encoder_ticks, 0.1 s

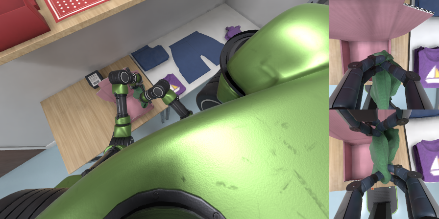R joints -13 -20 136 34 -82 98, 412 -99 1017, 47 1 -88, 2 -100 0, 0, tips 0 -6 141, 12 10 145, -12 8 145. L joints -33 15 103 27 -85 118, 520 -96 1017, 27 1 -96, -7 -100 -3, 0, tips 0 2 140, 12 -6 144, -12 -6 144. Torso joints 723. Base. Camera 76 -36 1700, 26 -17 -95, -56 -83 0
1895,1822,3593,2430,1120,3159,0,0,-6,141,12,10,145,-12,8,145,1677,2215,3215,2350,1079,3392,0,0,2,140,12,-6,144,-12,-6,144,723,0,0,2048

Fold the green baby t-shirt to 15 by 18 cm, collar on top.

1893,1822,3593,2428,1121,3160,0,0,9,133,12,-6,137,-12,-6,138,1678,2214,3216,2351,1079,3391,0,0,-10,133,12,6,138,-12,6,138,723,0,-1,2048
